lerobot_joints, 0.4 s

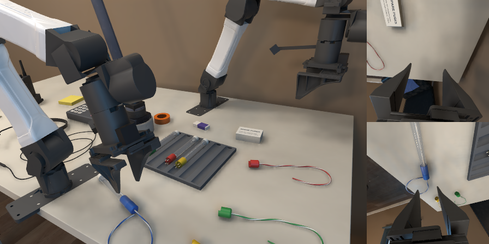R joints 20 -24 135 50 97 23, 255 -234 72, 36 -1 -93, 7 100 2, 42. L joints 0 25 73 82 89 5, 397 294 124, -1 -1 -100, -8 100 -1, 75. Camera 611 -447 387, -61 66 -44, 75 66 -6
{"right_j1.pos": 20.1, "right_j2.pos": -24.4, "right_j3.pos": 134.8, "right_j4.pos": 49.9, "right_j5.pos": 97.4, "right_j6.pos": 23.0, "right_grip.pos": 56, "left_j1.pos": 0.1, "left_j2.pos": 25.1, "left_j3.pos": 73.3, "left_j4.pos": 82.2, "left_j5.pos": 89.5, "left_j6.pos": 4.8, "left_grip.pos": 100}

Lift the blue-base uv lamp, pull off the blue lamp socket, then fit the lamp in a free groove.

{"right_j1.pos": 26.2, "right_j2.pos": -30.3, "right_j3.pos": 140.7, "right_j4.pos": 48.5, "right_j5.pos": 100.9, "right_j6.pos": 29.1, "right_grip.pos": 56, "left_j1.pos": 0.1, "left_j2.pos": 25.1, "left_j3.pos": 73.3, "left_j4.pos": 82.2, "left_j5.pos": 89.5, "left_j6.pos": 4.8, "left_grip.pos": 100}
